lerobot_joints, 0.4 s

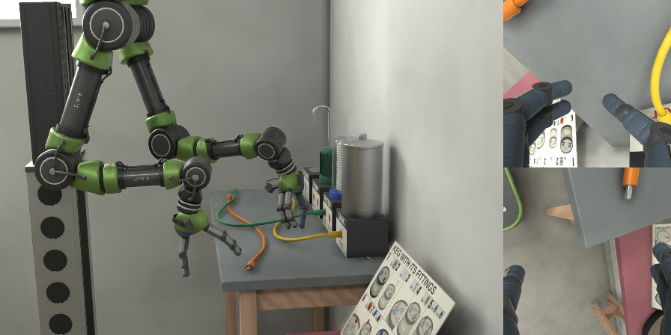R joints 5 -30 122 2 -108 1, 299 -233 920, 41 -1 -91, 91 -10 41, 126, tips 0 -75 146, 12 74 147, -12 74 147. L joints -33 14 85 -24 -79 -93, 544 -74 963, 7 -39 -92, 68 69 -24, 31, tips 0 25 146, 12 -24 147, -12 -24 147. Torso joints 777. Base. Camera 278 -1913 1519, 8 98 -21, 100 -8 -2
{"right_j1.pos": 5.0, "right_j2.pos": -29.7, "right_j3.pos": 122.4, "right_j4.pos": 2.0, "right_j5.pos": -108.3, "right_j6.pos": 0.8, "right_grip.pos": 100, "right_thumb_x.pos": 0.0, "right_thumb_y.pos": -74.9, "right_thumb_z.pos": 145.6, "right_index_x.pos": 11.5, "right_index_y.pos": 73.7, "right_index_z.pos": 146.7, "right_middle_x.pos": -11.5, "right_middle_y.pos": 73.7, "right_middle_z.pos": 146.7, "left_j1.pos": -32.8, "left_j2.pos": 14.4, "left_j3.pos": 85.2, "left_j4.pos": -23.5, "left_j5.pos": -79.0, "left_j6.pos": -92.8, "left_grip.pos": 25, "left_thumb_x.pos": 0.0, "left_thumb_y.pos": 24.8, "left_thumb_z.pos": 146.0, "left_index_x.pos": 11.5, "left_index_y.pos": -23.6, "left_index_z.pos": 146.5, "left_middle_x.pos": -11.5, "left_middle_y.pos": -23.7, "left_middle_z.pos": 146.7, "t1.pos": 777.5, "forward.pos": 0.0, "left.pos": 0.0, "turn_left.pos": 0.0}

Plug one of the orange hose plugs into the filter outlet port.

{"right_j1.pos": 5.0, "right_j2.pos": -29.7, "right_j3.pos": 122.3, "right_j4.pos": 2.0, "right_j5.pos": -108.3, "right_j6.pos": 0.8, "right_grip.pos": 100, "right_thumb_x.pos": 0.0, "right_thumb_y.pos": -74.8, "right_thumb_z.pos": 145.6, "right_index_x.pos": 11.5, "right_index_y.pos": 73.6, "right_index_z.pos": 146.8, "right_middle_x.pos": -11.5, "right_middle_y.pos": 73.6, "right_middle_z.pos": 146.8, "left_j1.pos": -38.3, "left_j2.pos": 9.5, "left_j3.pos": 91.4, "left_j4.pos": -22.8, "left_j5.pos": -73.7, "left_j6.pos": -107.3, "left_grip.pos": 25, "left_thumb_x.pos": 0.0, "left_thumb_y.pos": 24.7, "left_thumb_z.pos": 146.0, "left_index_x.pos": 11.5, "left_index_y.pos": -23.0, "left_index_z.pos": 146.6, "left_middle_x.pos": -11.5, "left_middle_y.pos": -24.1, "left_middle_z.pos": 146.7, "t1.pos": 777.5, "forward.pos": 0.1, "left.pos": 0.0, "turn_left.pos": 0.0}
